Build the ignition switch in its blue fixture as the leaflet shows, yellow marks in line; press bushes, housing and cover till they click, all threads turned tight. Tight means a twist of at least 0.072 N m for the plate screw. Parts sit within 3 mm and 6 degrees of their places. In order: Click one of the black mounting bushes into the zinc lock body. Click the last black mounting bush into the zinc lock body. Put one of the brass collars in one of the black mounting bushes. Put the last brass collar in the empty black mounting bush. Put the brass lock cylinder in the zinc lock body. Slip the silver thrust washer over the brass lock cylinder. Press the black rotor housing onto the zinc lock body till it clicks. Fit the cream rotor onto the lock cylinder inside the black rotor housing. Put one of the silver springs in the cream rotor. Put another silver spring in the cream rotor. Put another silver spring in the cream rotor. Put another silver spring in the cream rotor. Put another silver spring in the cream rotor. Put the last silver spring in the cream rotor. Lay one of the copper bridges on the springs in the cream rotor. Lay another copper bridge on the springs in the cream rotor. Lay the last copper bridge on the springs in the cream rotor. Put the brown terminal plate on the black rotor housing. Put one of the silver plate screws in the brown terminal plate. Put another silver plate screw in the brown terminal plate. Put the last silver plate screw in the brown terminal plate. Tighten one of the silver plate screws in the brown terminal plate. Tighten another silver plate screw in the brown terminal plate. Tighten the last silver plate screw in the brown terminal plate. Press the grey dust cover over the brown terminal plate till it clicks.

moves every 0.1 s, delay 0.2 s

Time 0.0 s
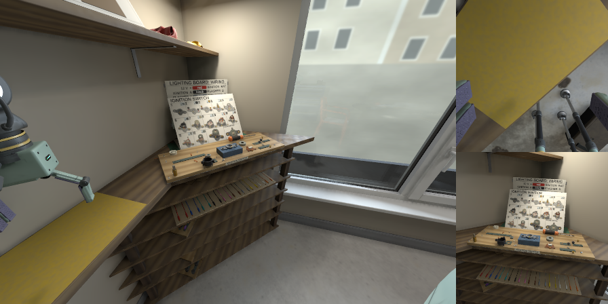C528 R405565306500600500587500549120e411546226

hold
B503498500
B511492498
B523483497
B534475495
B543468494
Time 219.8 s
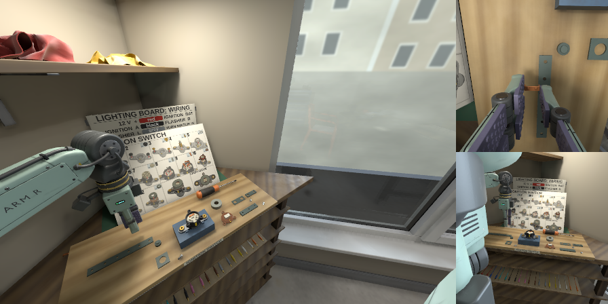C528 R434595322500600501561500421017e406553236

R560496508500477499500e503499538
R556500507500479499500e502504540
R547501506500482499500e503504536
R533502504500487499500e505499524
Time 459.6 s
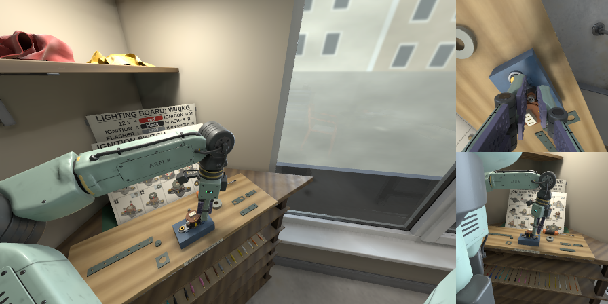C528 R481595330482598498511500401013e419544279

hold
hold
hold
hold
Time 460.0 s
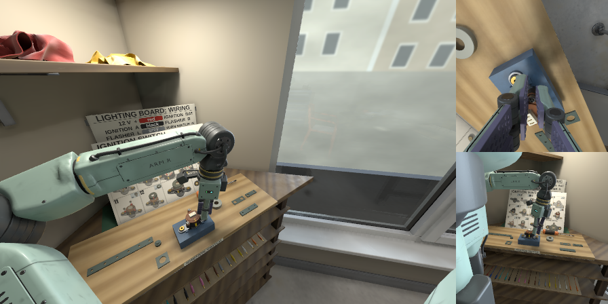C528 R481595330482598498511500401008e419544279

R500500500500501500500
R500500499500508500500
R500500499500516500500e496506499
R500500498500520500500
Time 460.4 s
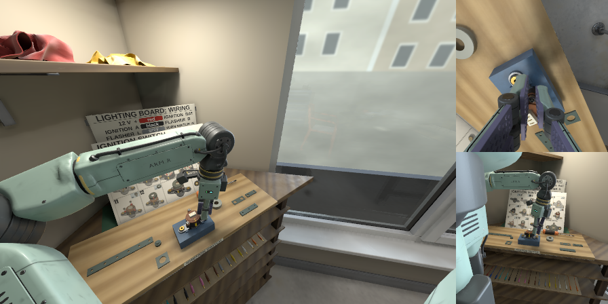C528 R481595330482598499509500400008e419544279

R500500498500521500500
R500500498500521500500
R500500498499520500500e494510499
R499500498500520500500
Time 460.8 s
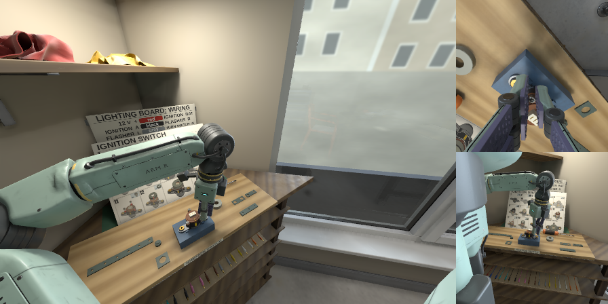C528 R481595330483598504481501402007e417548279

R499501499500519500500
R499503500500512500500
R500502500499505500500
hold
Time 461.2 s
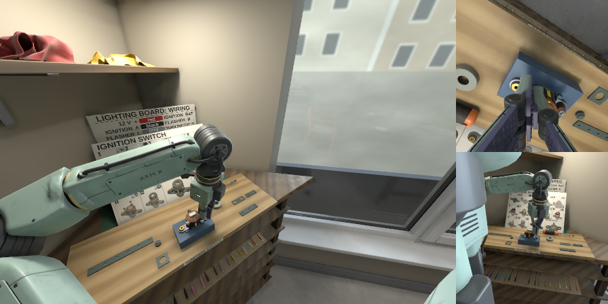C528 R481594329484598509454500411000e415553278

hold
R500500500500499500510
R500498500500499500506
hold
